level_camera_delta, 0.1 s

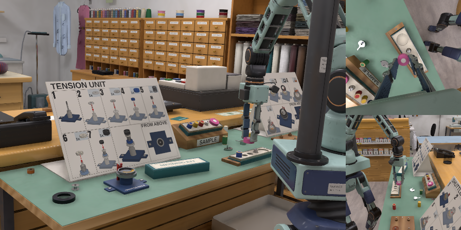R 294 329 1399, 0 100 0, 45 0 -89, 37. Base. Camera 410, 1 19 98, 100 -5 0

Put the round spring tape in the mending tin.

R523502506501483500492
